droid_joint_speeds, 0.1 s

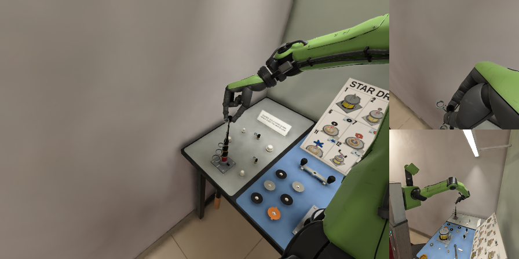R joints -32 122 88 56 124, 465 -356 233, -29 48 -83, 85 53 1, 3, tips 16 33 125, 17 56 126, 6 45 63, -10 43 55. Torso joints 647. Base. Head -27 44. Camera 123 -66 608, 64 -32 -70, -46 -89 -2

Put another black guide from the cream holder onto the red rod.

[-0.10, -0.14, 0.08, -0.24, -0.09, 1.00, 0.000, 0.000, 0.000, 0.000, 0.000, 0.000, 0.000, 0.000, 0.000, 0.000, 0.000, 0.000, 0.000, 0.000, 0.000, 0.00, 0.00, 0.00]
